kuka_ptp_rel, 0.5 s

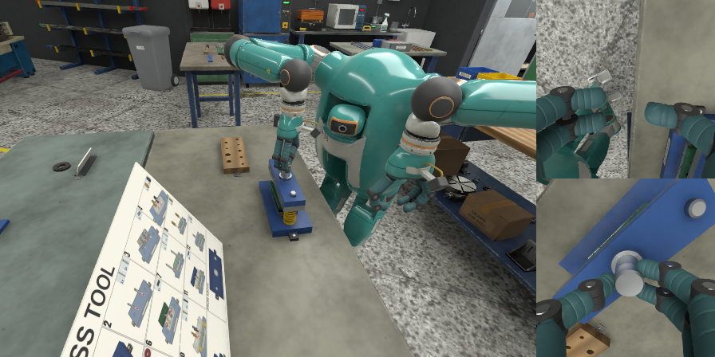R joints 109 32 -75 98 99 -89 65, 397 40 156, 2 0 -100, 91 41 2, 14, tips 0 -15 144, 12 17 146, -12 15 146. L joints 95 100 -72 126 -72 87 22, 348 330 177, 0 0 -100, 89 -45 0, 30, tips 0 24 130, 12 -23 131, -12 -23 131. Torso joints 471. Base. Camera 834 517 553, -51 -65 -57, -80 60 3

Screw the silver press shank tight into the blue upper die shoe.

R: PTP_REL {A1 0.55, A2 0.29, A3 0.54, A4 -0.14, A5 0.67, A6 -0.63, A7 -0.18}
R: GRIP(20.6)
R: SET_thumb({thumb_x 0.0, thumb_y -37.0, thumb_z 20.5})
R: SET_index({index_x 0.0, index_y 33.4, index_z 14.4})
R: SET_middle({middle_x 0.0, middle_y 32.7, middle_z 15.4})
